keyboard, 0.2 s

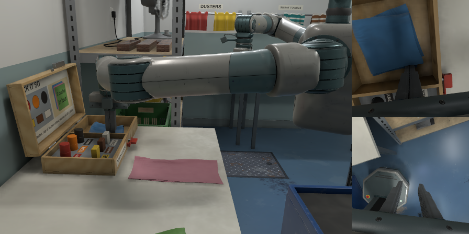R 282 269 1272, 0 100 0, 47 0 88, 40. L -223 405 990, -1 100 0, 100 1 -4, 0. Base. Camera 426, 0 31 95, 100 -1 0

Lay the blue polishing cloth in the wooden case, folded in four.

L> d3 z5
